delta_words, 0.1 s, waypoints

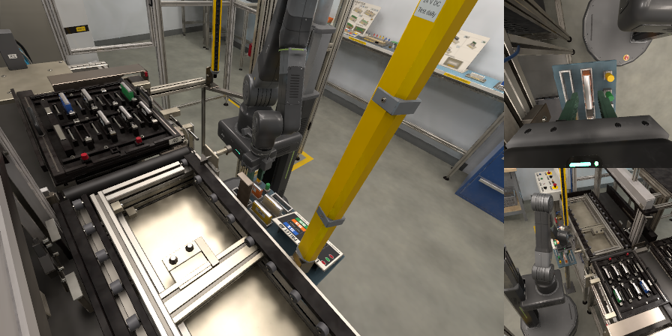R 94 610 619, 0 100 0, 76 0 65, 36. Base. Camera 686, 9 67 74, 99 -13 0

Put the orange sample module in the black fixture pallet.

R right 1 down 28 tipaway 0 B500500500
